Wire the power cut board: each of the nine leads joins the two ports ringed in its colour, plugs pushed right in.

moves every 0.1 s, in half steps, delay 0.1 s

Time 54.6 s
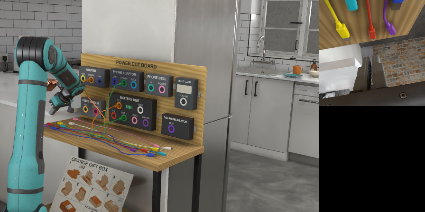C512 R368625765440571538447500415004

R554518512
R531508504
R513502501
hold
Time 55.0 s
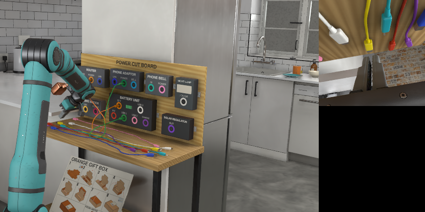C512 R379629768440571538447500415004

hold
R496504500505500509500
R493510501510500517500
R492518503514500523500
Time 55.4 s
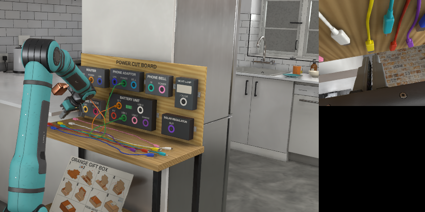C512 R378630768437567539447500415004

R492516503514500523523
R493510501511500515500
hold
hold
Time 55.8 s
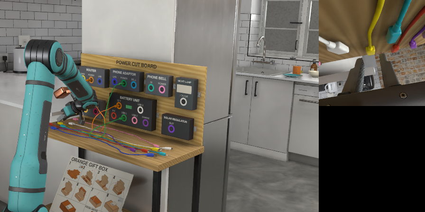C512 R377633769431557544447500415027

hold
R499504497
R496512498
R496520500
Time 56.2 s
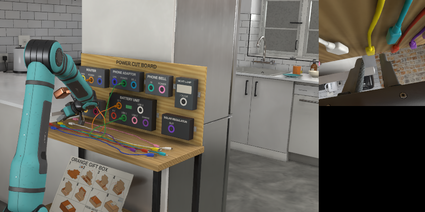C512 R377633769431557544447500415027

R496518500
R498512499
hold
hold
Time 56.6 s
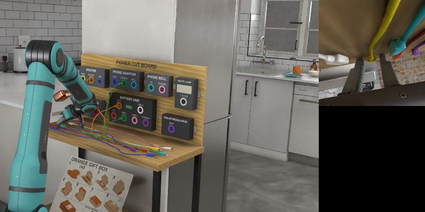C512 R376637769431557544447500415027

R499496497500500500473
hold
hold
R501498498
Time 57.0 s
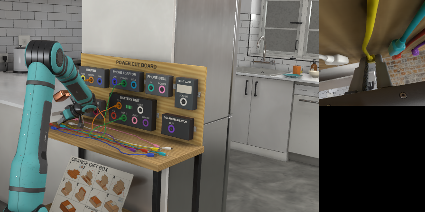C512 R376637769431557544447500415013

R501494498
R504484495
R507470494499500497500
R510456491495500491500
R508452490490500483500
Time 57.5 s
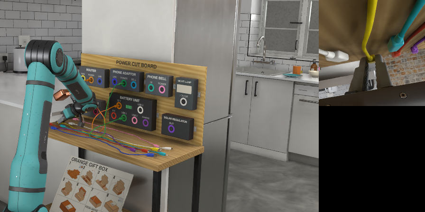C512 R377634769431558543447500415013

R488458486487500479500
R462464482487500479500
R434464477491502485500
R419450475497506492500
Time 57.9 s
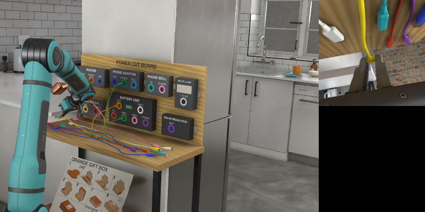C512 R374627767439569538447500415013

R422436474499512497500
R436430478500516500500
R457436484500516500500
R473450491500512500500
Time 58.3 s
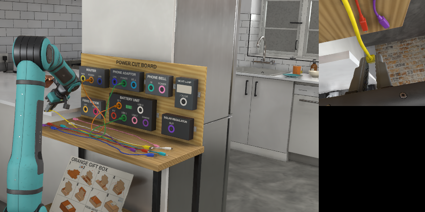C512 R360616763444571542440500420013

R489472495
R497488497500504500500
hold
hold
